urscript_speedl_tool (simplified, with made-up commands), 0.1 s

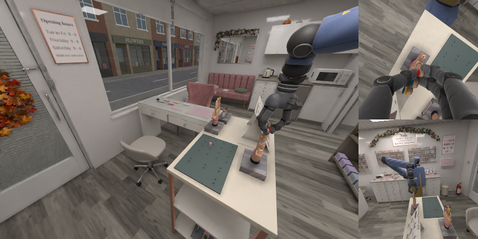R 415 300 466, -3 100 -2, -99 -3 11, 2, tips 0 -13 176, 15 15 179, -15 9 177. Camera 1413, 0 47 88, 100 0 0

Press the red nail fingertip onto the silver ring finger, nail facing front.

speedl(in_tool([-0.001, 0.000, 0.020, 0.00, 0.00, 0.00]), a=5)
rq_move(255)
set_thumb([0.000, 0.000, 0.000])
set_index([0.000, 0.000, 0.000])
set_middle([0.000, 0.000, 0.000])
